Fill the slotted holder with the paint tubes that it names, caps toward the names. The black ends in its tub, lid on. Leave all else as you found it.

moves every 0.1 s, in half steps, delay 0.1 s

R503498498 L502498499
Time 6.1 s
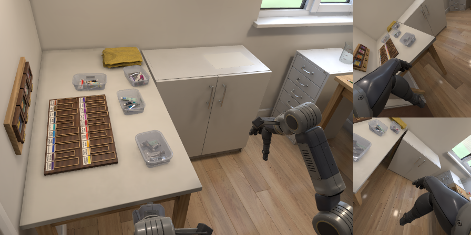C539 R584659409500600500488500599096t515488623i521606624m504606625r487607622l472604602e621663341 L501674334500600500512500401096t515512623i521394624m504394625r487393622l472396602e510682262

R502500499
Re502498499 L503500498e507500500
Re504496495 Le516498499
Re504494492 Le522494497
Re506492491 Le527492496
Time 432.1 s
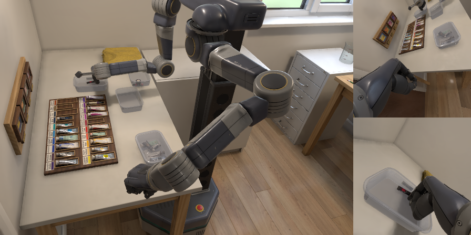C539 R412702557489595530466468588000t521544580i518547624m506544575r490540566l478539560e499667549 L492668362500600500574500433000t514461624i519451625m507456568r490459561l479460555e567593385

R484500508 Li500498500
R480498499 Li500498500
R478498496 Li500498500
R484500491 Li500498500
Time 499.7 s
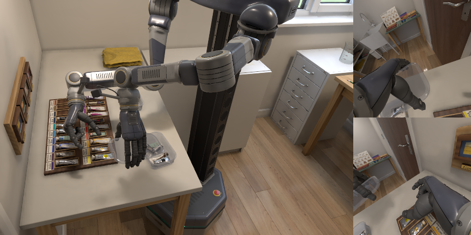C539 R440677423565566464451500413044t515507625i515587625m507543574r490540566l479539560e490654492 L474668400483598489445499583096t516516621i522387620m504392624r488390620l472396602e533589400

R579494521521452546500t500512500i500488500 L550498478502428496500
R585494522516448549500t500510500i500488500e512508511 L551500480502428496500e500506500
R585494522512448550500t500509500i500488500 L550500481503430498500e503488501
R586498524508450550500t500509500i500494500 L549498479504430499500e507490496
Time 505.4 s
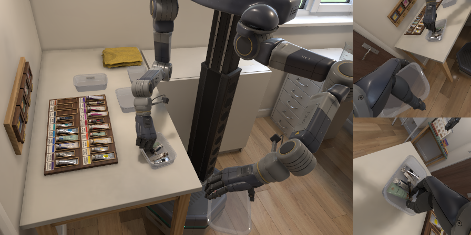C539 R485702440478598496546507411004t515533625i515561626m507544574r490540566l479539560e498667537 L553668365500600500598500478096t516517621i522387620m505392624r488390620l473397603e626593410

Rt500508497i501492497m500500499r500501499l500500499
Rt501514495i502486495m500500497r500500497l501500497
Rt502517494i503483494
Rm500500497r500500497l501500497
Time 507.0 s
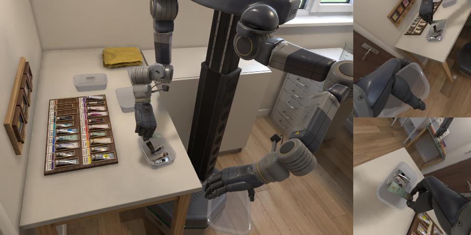C539 R483684442478597497546507411002t515535624i516559625m507545563r490541557l478541552e499667530 L553668365500600500598500478096t516517621i522387620m505392624r488390620l472396602e626593410

R432482546500506500500 Ll499501501
R413496557498506501500
R404498562498506501500
R401498564498506501500 Lt495468503l500504502
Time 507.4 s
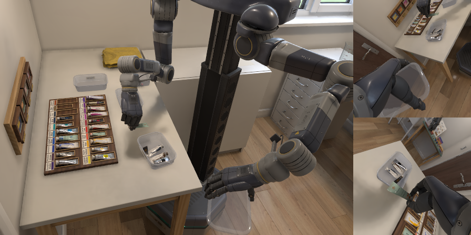C539 R468682451477597497542506409002t515535624i516559625m507545563r490543556l478541551e499667532 L553668365500600500598500478096t516517621i522387620m504392624r488390620l472395602e626593410

R400500563499508503500
R402500562501508502500
R403500563500506500500e494496451 Ll499501501
R401500564498506501500e486492440
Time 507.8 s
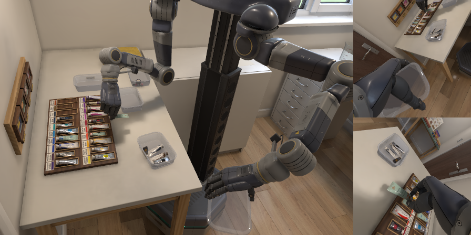C539 R444682466477597497537506407002t515535624i516559625m507545563r490543556l478541551e498667526 L553668365500600500598500478096t516517621i522387620m504392624r488390620l472395602e626593410

R401500564499508503500t502508498i501492498m500500501
R401500564499508503500t502510497i501491497 Ll500504502
R401500564498508501500t502511496i501489496
R401498564499508503500t501509497i501490497m500500499
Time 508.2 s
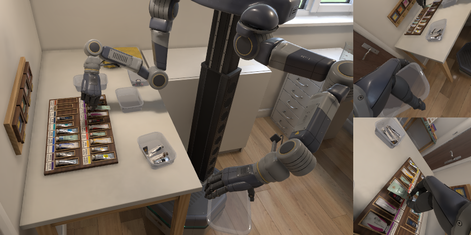C539 R422682480476597497531505405002t516535624i516559625m507545564r490543556l478541551e489664513 L553668365500600500598500478096t516517621i522387620m504392624r488390620l473396602e626593410

R400498563501506502500t502511497i502489497 Li499532507l499501501
R403500563501506502500t502513496i502488496
R401500564499508503500t502515495i503486495e414466481
R401500564499508503500t502516494i503484494e412462492 Ll500504502
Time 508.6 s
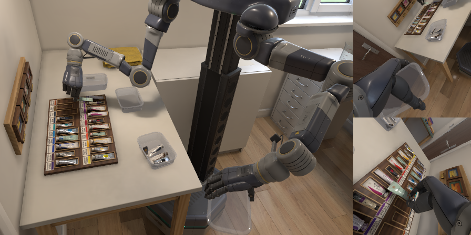C539 R400682493475597498526505404002t516535624i516559625m507545562r490543556l478541551e471657506 L553668365500600500598500478096t516517621i521387620m504392624r488390620l472395602e626593411

R406504561499508503500e415462507
R420518554499506503500
R439530541499504503500 Ll500501501
R464536525
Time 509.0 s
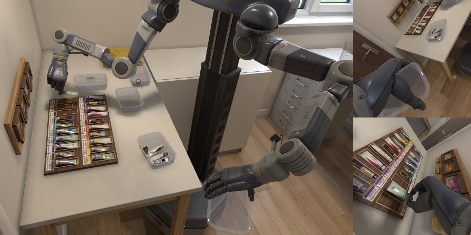C539 R382686505474596498522504403001t516536624i517559625m507545562r490543556l478541551e456651509 L553668365500600500598500478096t516517621i521387620m504392624r488390620l472395602e626593411

R485536510500502500500
R498526504 Ll500503502
R503514501t501511497i500489496l500501499
Rt501506499i500493498
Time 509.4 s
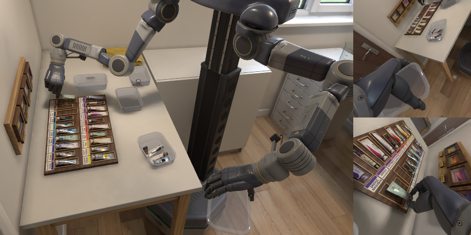C539 R380692506474597499521504402001t516536624i517559625m507545562r490543556l478542551e455651511 L553668365500600500598500478096t516517621i521387620m504392624r488390620l473396602e626593411

Ll499504502
Rm500500501l500500501
Ll499503501
Ll500501500
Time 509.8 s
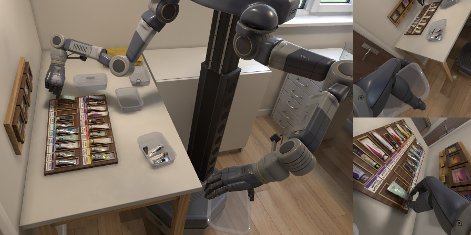C539 R380692506474596499521504402002t516535625i516559625m507545563r490543556l478542551e455651511 L553668365500600500598500478096t516517621i521387620m504392624r488390620l472396602e626593411

hold
hold
R502504506501496504500
R502510511498492508500
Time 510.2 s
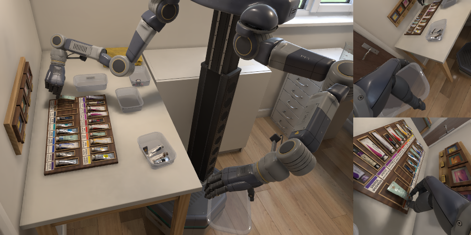C539 R380692506473596499522505403002t516535625i516559625m507545563r490543556l478542551e456651511 L553668365500600500598500478096t516517621i521387620m504392624r488390620l472395601e626593411

R501520509498492508500
R502526506501494504500
R502522503
R501514502
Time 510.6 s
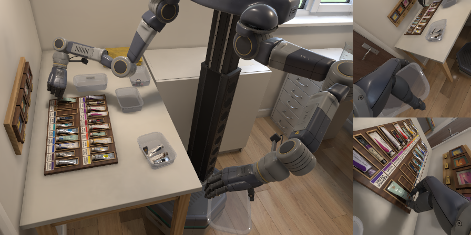C539 R380696507469595497526506404002t516535625i516559625m507545563r490543556l478542551e457653512 L553668365500600500598500478096t516516621i521387620m504392624r488390620l472395601e626593411

hold
Rt501506498i500495498
Rt500502499i500498499
Rt500499500i500501500
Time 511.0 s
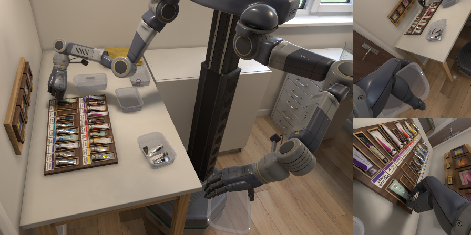C539 R380698507469595497526506404002t516535625i516559625m507545563r490543556l478542551e457653513 L553668365500600500598500478096t516516621i521387620m504392624r488390620l472395601e626593411

Rt500498500i500502500
R499500503t500497500i500503500
Rt500496500i500504500
Rt500494500i500507500m500501503r500499502l501498503
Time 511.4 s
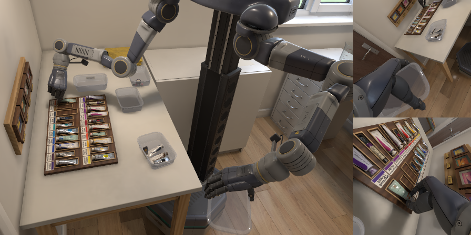C539 R380698507469595497526506404007t516531625i516562625m507545563r490543556l478542551e457653513 L553668365500600500598500478096t516516621i521387620m504392624r488390620l472395601e626593411

Ri499504500m500499507r500498506l500499503
Rt499497500i499503500m499500506r500498506l501498505
Rm499500504r500500502l500500503
Rm500500502r500499503l500500503
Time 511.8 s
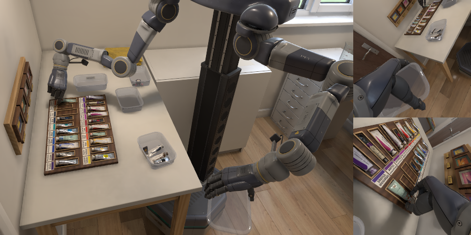C539 R380698507469595497526506404014t515527625i515567625m506545570r490541562l478540556e457653513 L553668365500600500598500478096t516516621i521387620m504392624r488390620l472395601e626593411

Rm500500502r500499503l500500502
Ri500499500m500500502
Rm500500502r500500502
Rm500500502l501500501
R501498502t500501500
R501488502m500500501l500499501
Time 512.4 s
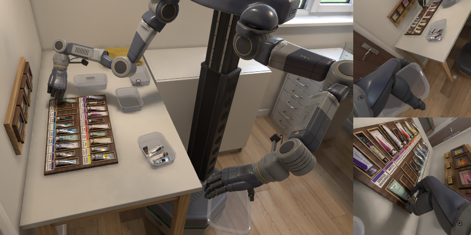C539 R380698507469595497526506404014t515527625i515567625m506544573r490540565l478540558e457653513 L553668365500600500598500478096t516516621i521387620m504392624r488390620l472395601e626593411

R503472501m500499501l500499501
R506448498t500506499i500495499m500499500l500499500
R516432492500498500500t500501500i500498500m500500501e499492481
R544444475501494502500t500506499i500496499m499500500e523504477 Li501532507l499502502
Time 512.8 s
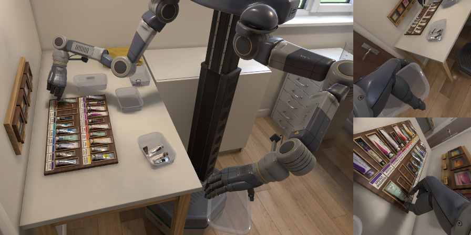C539 R381690507469595497526506404009t515530624i515564625m507543574r490540566l479539559e457652511 L553668365500600500598500478096t516516621i521387620m504392624r488390620l472395601e626593411

R572468461503490501500t500498500i500501500m500500501e554522480
R593488449503488501500e577536489
R603498442503486501500i500502501e588538498 Ll499505503
R607502440503484501500t500499500
